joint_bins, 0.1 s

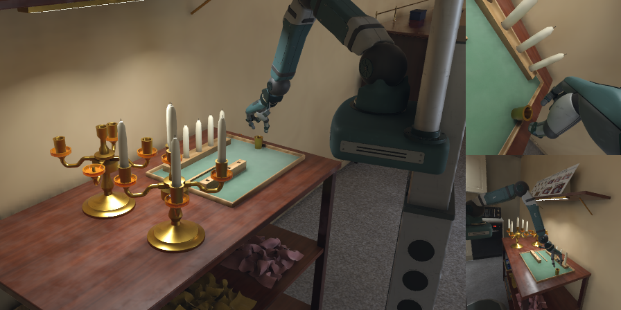R joints 42 58 100 -20 -33, 504 -407 849, -10 -34 -93, 96 -28 0, 27, tips 15 18 124, 15 75 125, 7 44 75. Torso joints 735. Base. Camera -34 1277 1503, 33 -86 -40, -93 -36 2

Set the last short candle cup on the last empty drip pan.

128 130 126 127 128 69 128 128 128 128 128 128 128 128 128 128 128 128 128
